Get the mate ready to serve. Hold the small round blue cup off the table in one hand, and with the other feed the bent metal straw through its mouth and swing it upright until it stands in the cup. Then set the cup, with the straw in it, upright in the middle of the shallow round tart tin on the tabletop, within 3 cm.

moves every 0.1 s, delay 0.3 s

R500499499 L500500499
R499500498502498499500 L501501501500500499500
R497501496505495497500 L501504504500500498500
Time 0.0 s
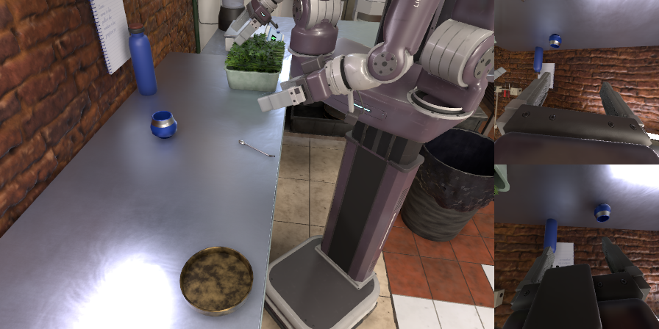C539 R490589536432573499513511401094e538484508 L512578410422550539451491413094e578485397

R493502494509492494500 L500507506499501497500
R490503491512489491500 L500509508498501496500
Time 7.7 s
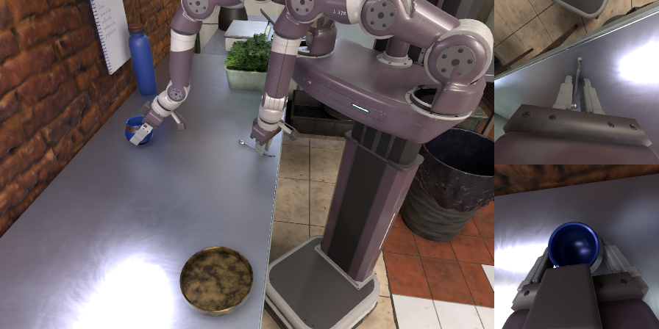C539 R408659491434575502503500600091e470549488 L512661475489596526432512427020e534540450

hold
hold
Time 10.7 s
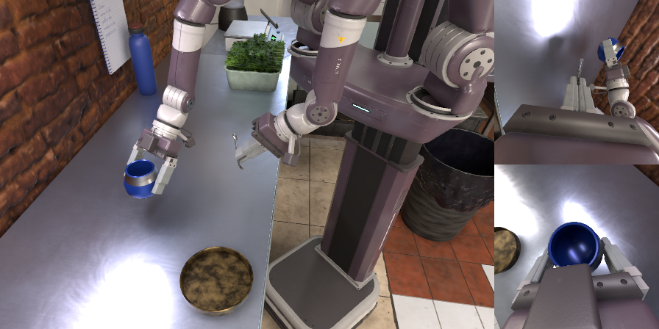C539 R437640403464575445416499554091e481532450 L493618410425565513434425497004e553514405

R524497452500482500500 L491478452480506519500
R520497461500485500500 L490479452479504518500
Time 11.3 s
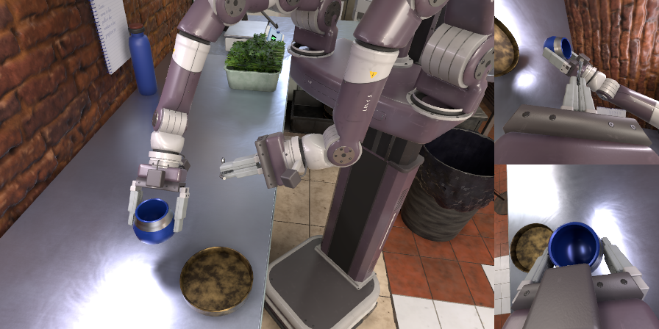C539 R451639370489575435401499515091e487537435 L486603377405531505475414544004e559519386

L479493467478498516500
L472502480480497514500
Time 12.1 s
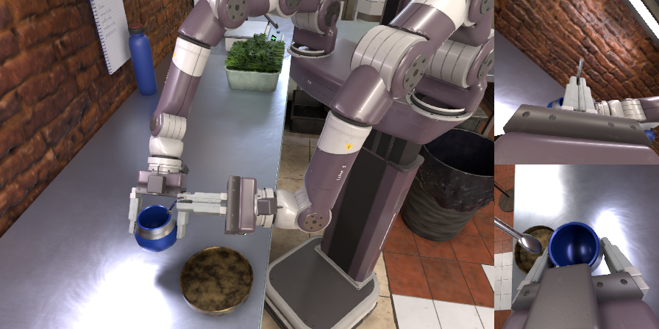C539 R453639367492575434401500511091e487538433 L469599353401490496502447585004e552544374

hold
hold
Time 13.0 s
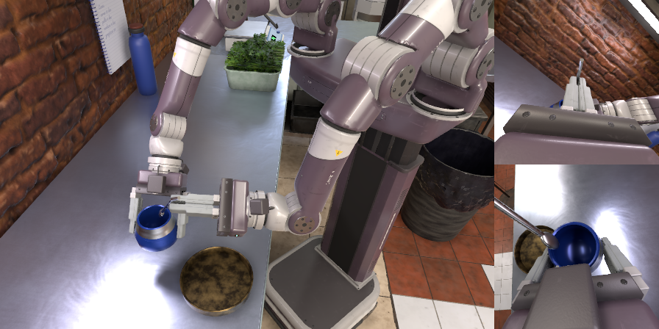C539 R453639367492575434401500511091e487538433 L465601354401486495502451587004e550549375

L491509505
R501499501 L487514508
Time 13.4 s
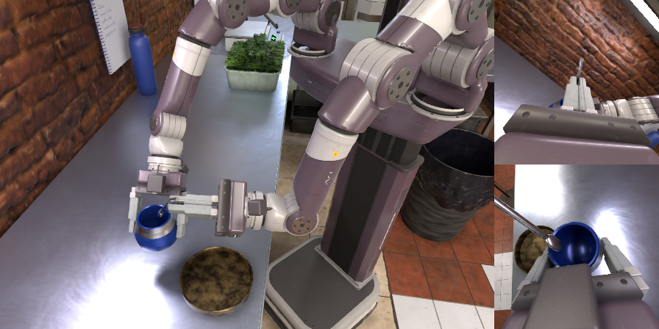C539 R453639367492575434401500511091e487538433 L464603355401486495503450587004e549550375

L488515512493500492500
L490511511491501489500
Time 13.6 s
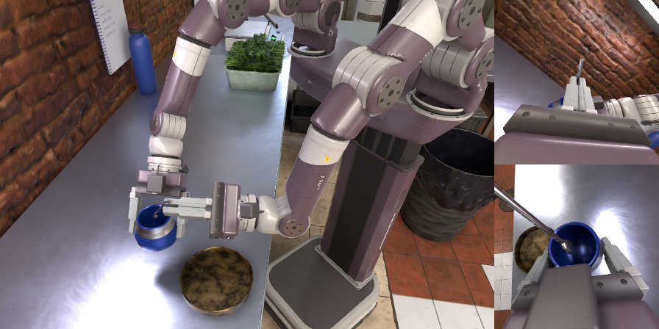C539 R453639367492575434401500511091e487538433 L460606357401486495503451587004e548553376

L493508508490501487500
L494506506490501487500
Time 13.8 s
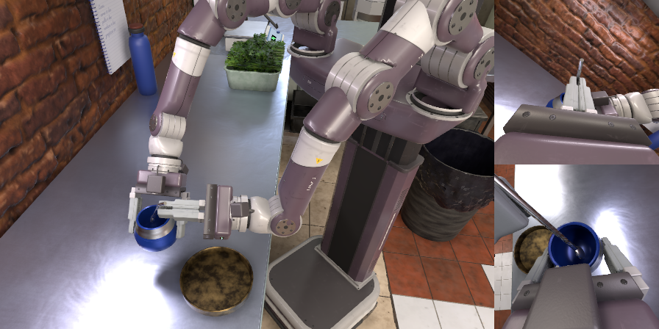C539 R453639367492575434401500511091e487538433 L457610360401490496501454589004e546556378

L494505505490502487500
L495504504490502487500
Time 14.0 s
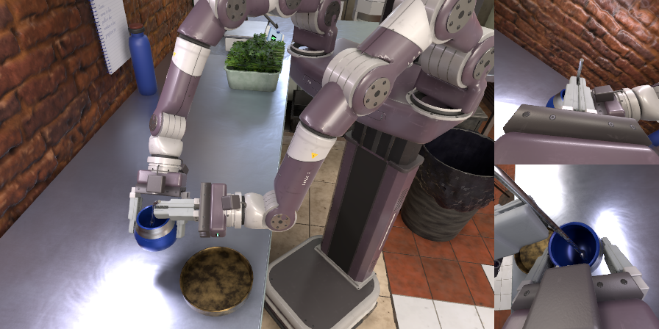C539 R453639367492575434401500511091e487538433 L455613362400499497497461592004e545555379

L496503502490501488500
L497502502492501490500
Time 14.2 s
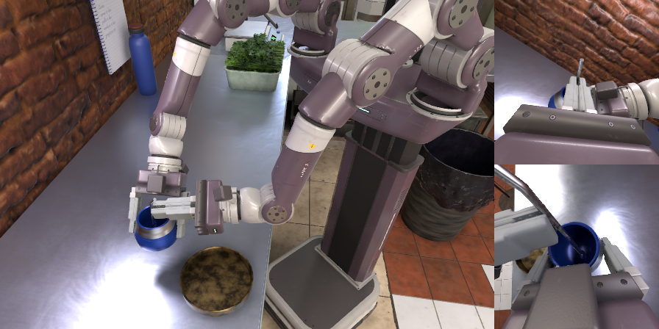C539 R453639367492575434401500511091e487538433 L453614363400508497495469595004e544552380

L499501502495500493500
L500500501497500496500
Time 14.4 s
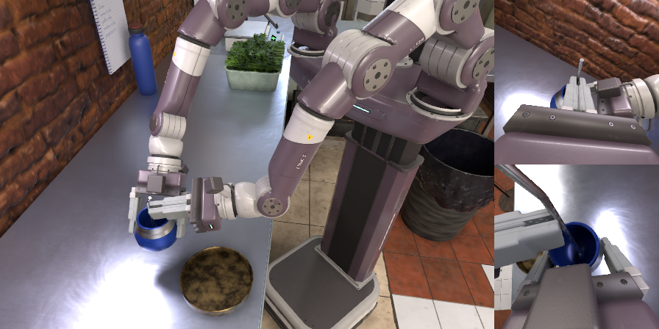C539 R453639367492575434401500511091e487538433 L452616364402518497493477597004e544548381

hold
hold
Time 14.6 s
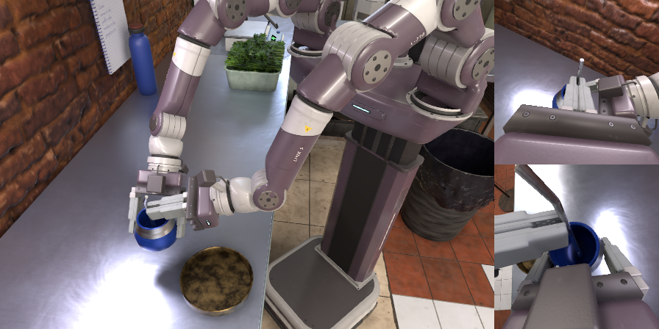C539 R453639367492575434401500511091e487538433 L451616364403524497492483598004e543546382

hold
hold
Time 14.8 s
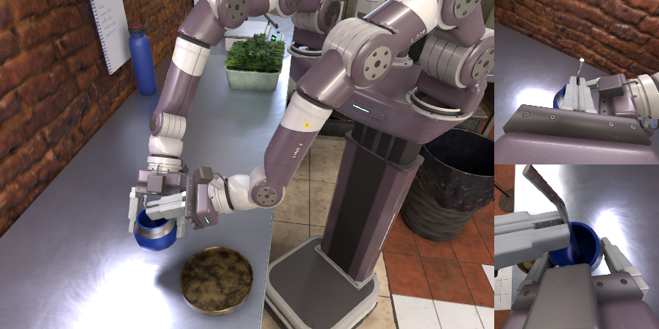C539 R453639367492575434401500511091e487538433 L451616364404526496492485599004e543544382

hold
L501501501
L501504501
L501505501
L501499501
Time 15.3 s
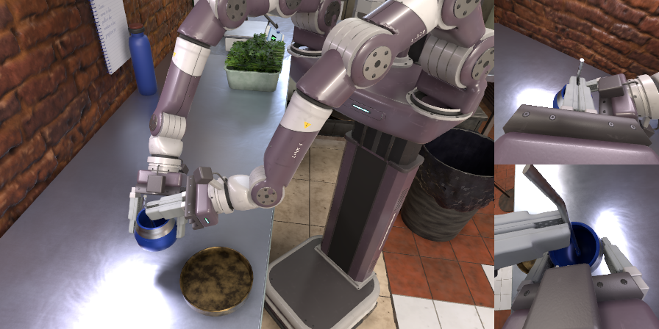C539 R453639367492575434401500511091e487538433 L451616364404526496492485599004e543544382

hold
hold
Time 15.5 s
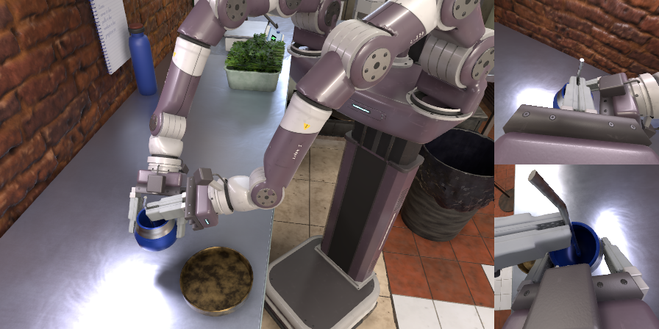C539 R453639367492575434401500511091e487538433 L451617364404526496492485599004e543545382

hold
hold
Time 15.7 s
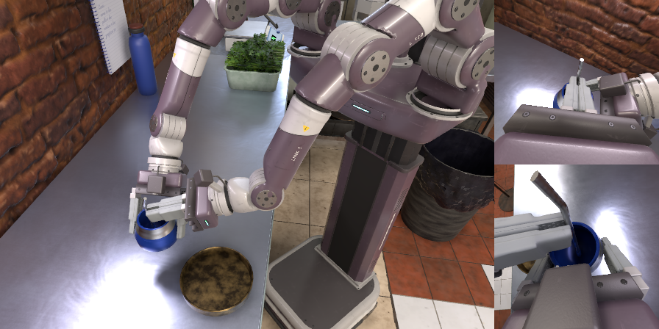C539 R453639367492575434401500511091e487538433 L451618364404526496492485599004e543546382

hold
L501499500500500500532
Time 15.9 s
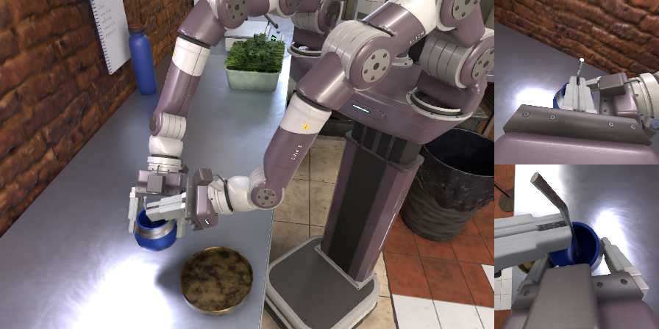C539 R453639367492575434401500511091e487538433 L451617364404526496492485599004e543545382

hold
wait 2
L502498501
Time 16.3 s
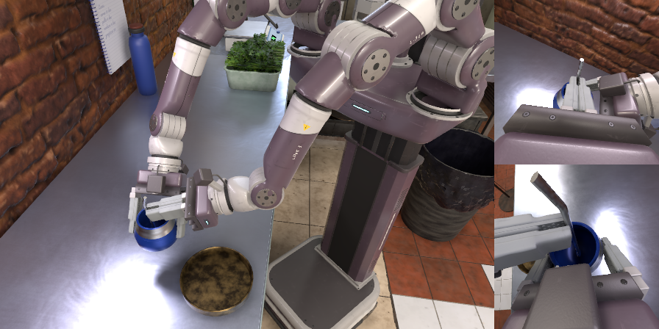C539 R453639367492575434401500511091e487538433 L451617364404526496492485598013e543545382

L507496501
L514492502
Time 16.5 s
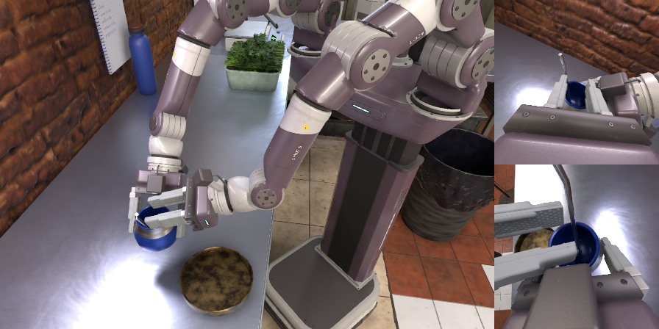C539 R453639367492575434401500511091e487538433 L451617364404526496492485598036e543545382

L524487502
L534482502
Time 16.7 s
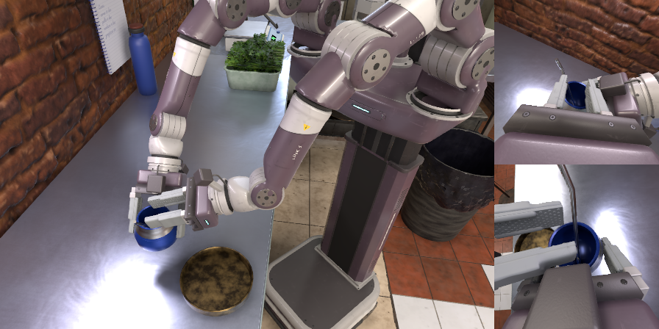C539 R453639367492575434401500511091e487538433 L451617364404526496492485598036e543545382

R506499500 L534472497500499496500
R511500498 L527462488500498491500
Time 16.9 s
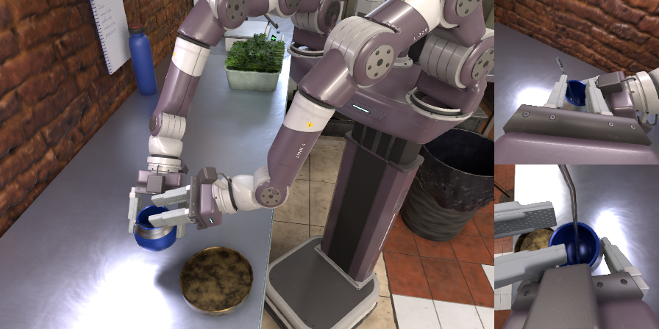C539 R453639367492575434401500511091e487538433 L454616364404526496492485598036e544543382

R518501495500501500500 L517460484500498488500
R526502492 L509463482500498486500
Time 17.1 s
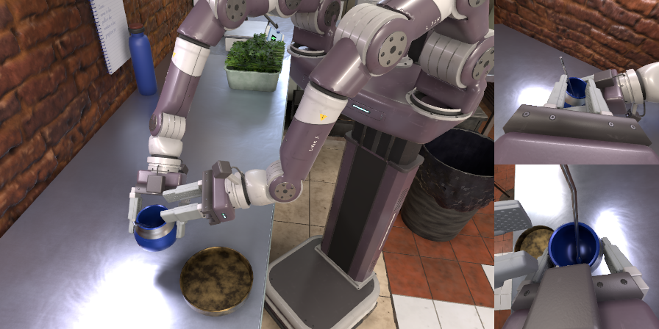C539 R453639367492575434401500511091e487538433 L459613364404526496492485598036e548537382

R533502489500501500500 L504471484500498488500
R540504487500502500500 L503479488500498492500
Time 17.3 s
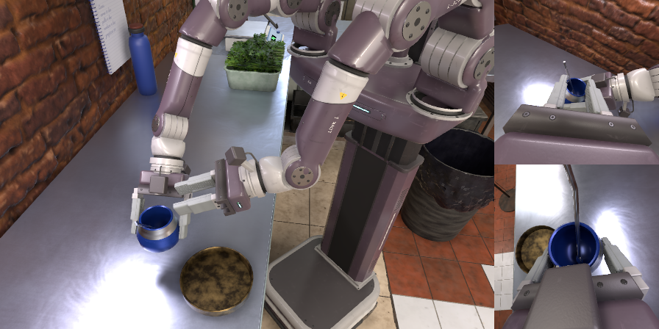C539 R455639367492575434401500511091e488538432 L467604362406533494489486598036e554527382

R543505486 L502487494500499495500
R543505487499501500500
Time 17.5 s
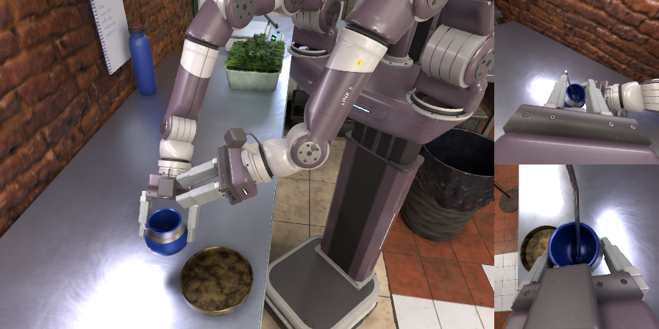C539 R460640365492575434401500512091e491538430 L469596358410542493486487598036e558517383

R534510490499501500500
R523517494 L501499501
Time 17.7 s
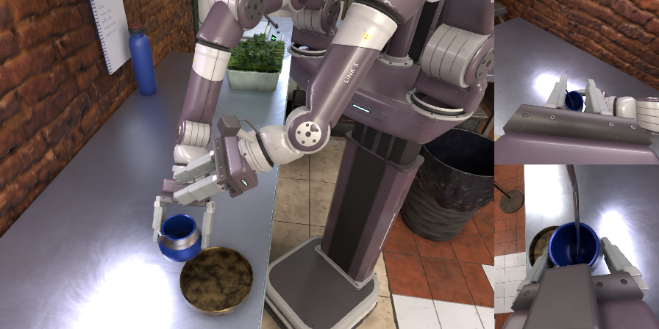C539 R468641362491575435401500514091e496537427 L470592355412548491484488598036e559512383

R512518497
R504514499
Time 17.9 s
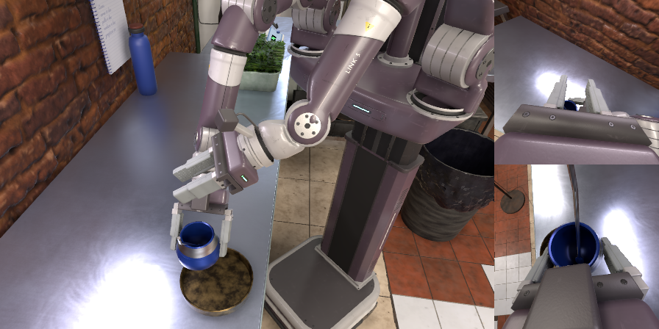C539 R478643358490575434401499515091e502537423 L470590354413549491483488598036e559510384

R501508501500501500500
R501502502
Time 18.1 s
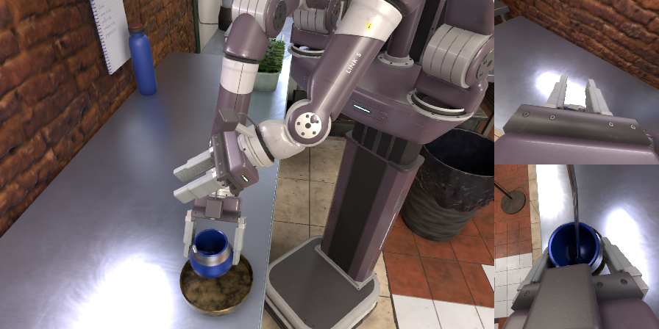C539 R483647356490575435401499515091e505541421 L470590354413549491483488598036e560510384

hold
hold
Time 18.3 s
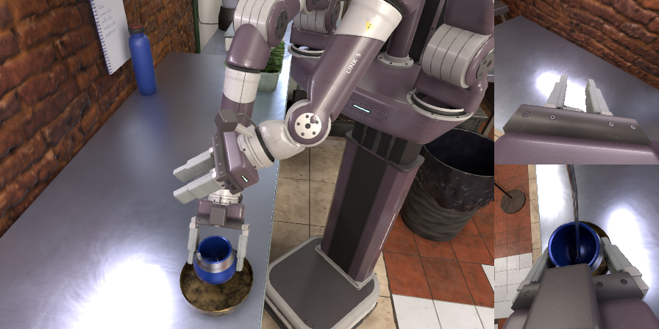C539 R484650356490575434401499515091e506544420 L470591354413549491483488598036e560510383

hold
R500500500
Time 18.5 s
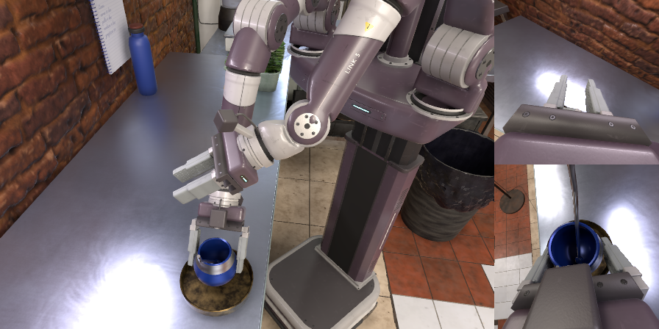C539 R484651356489575435401499516091e506545420 L470591354413549491483488598036e560510383

R501501498 L500499501
R501502497
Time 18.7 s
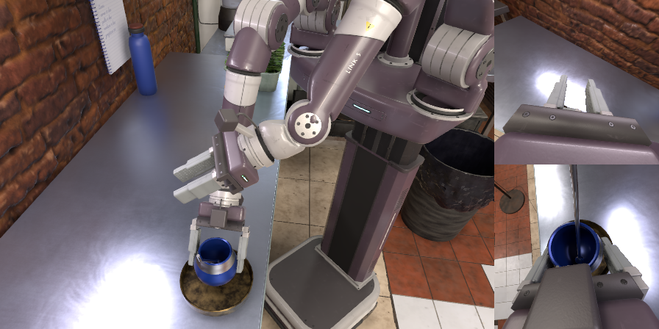C539 R484651356489575435401499516091e506545420 L470590354413549491483488598036e560510383

R501502497
R501503498
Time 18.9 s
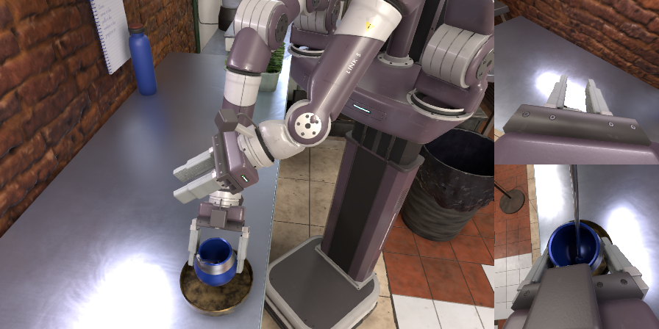C539 R484651356489575435401499516091e506545420 L470590354413549491483488598036e560510383

R501503498
R501503498
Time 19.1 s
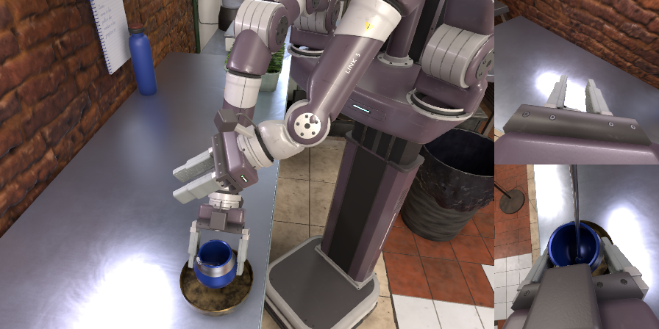C539 R484652355489575435401499516091e506546420 L470590354413549491483488598036e559511383

R501503499
R501503500
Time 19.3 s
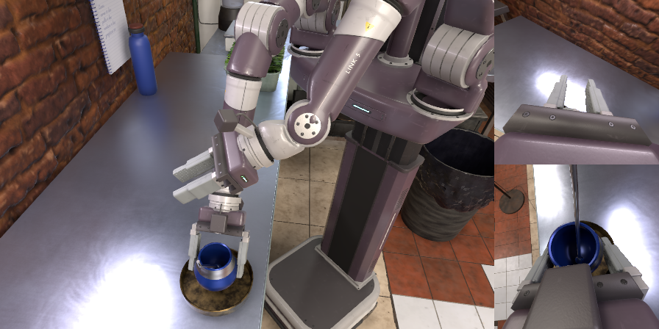C539 R484653354489575435401499516091e506547419 L470590354413549491483488598036e559510383

R500504501
R500504502
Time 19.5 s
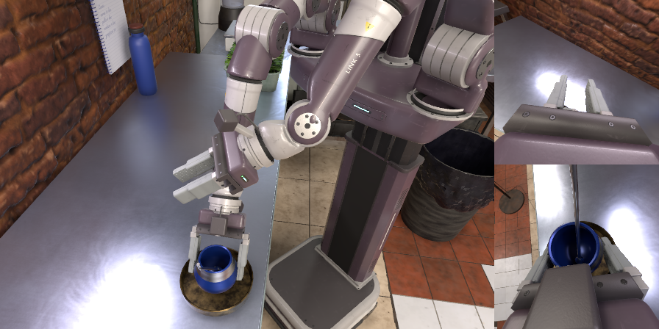C539 R484654353489575435401499516091e507549419 L470590354413549491483488598036e559510383

R500504502
R501504501
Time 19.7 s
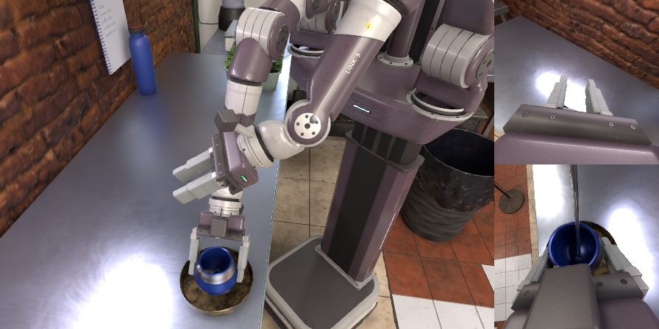C539 R484655353489575435401499516091e507550419 L470590354413549491483488598036e559510383

R501504501
R501504501
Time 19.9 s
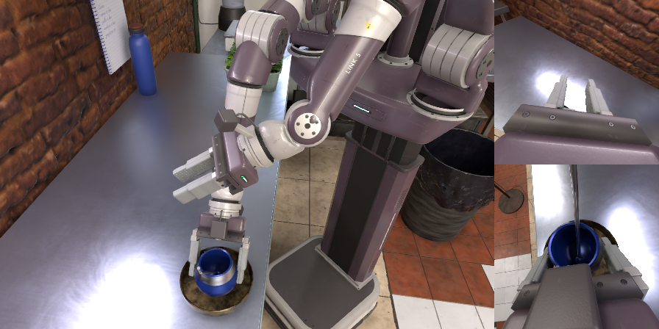C539 R484657353489575435401499516091e507551419 L470590354413549491483488598036e559510383

R501499501
hold
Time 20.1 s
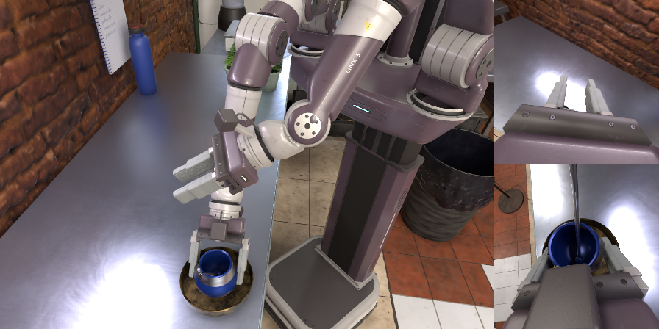C539 R484657353489575435401499516091e507552419 L470590354413549491483488598036e559510383

R500499501
hold
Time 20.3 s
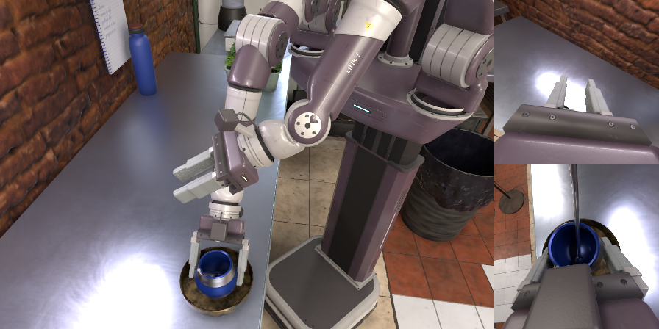C539 R484658353489574434401500516091e506553419 L470590354413549491483488598036e559510383

hold
hold
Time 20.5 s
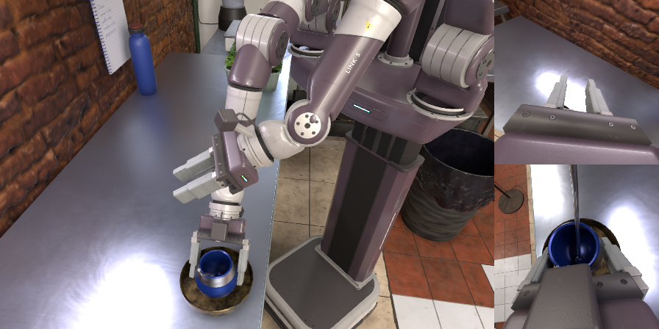C539 R484658353489575435401499516091e507552418 L470591354413549491483488598036e559511383

R501499501500500500510
hold
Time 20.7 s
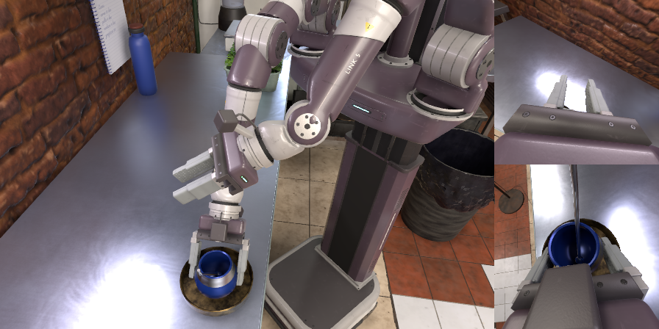C539 R484658353489575434401500516091e507552419 L470591354413549491483488598036e559511383

R501497503
R501491508
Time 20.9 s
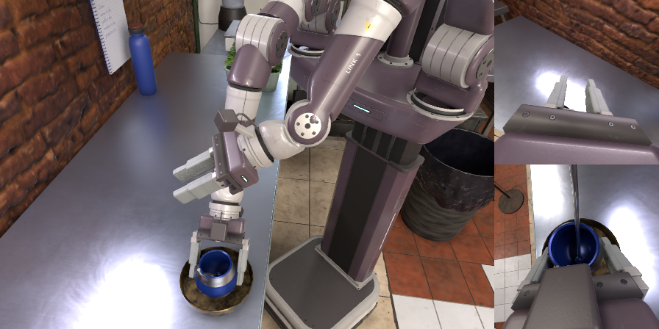C539 R484658353489575434401499516091e507552419 L470590354413549491483488598036e559510383

R502485513
R503480517
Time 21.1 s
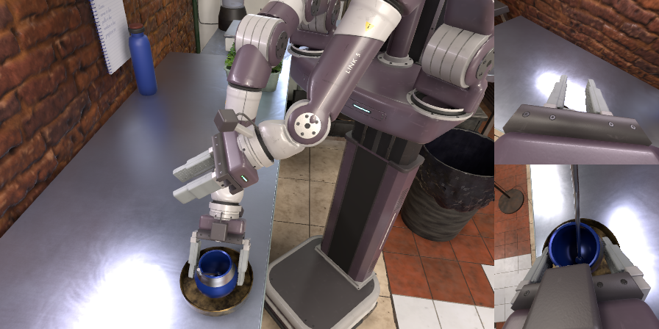C539 R484658353489575434401500516094e507552419 L470590354413549491483488598036e559511383

R504474520
R504465524
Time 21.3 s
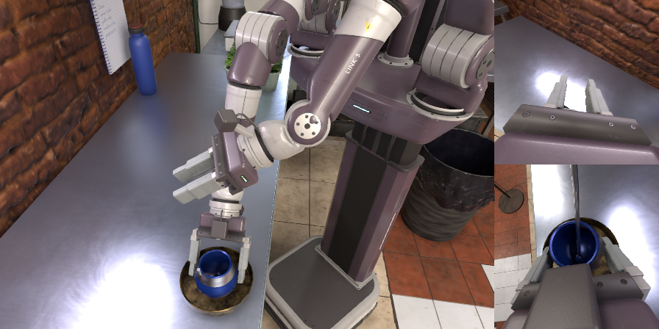C539 R484656354489575434401499516094e506550419 L470591354413549491483488598036e559511383

R504460527
R504460528
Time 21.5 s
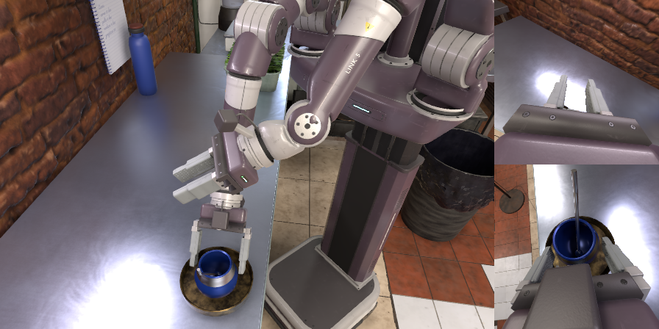C539 R485652358489575434401499516094e506545420 L470590354413549491483488598036e559511383

R505464525
R504472519
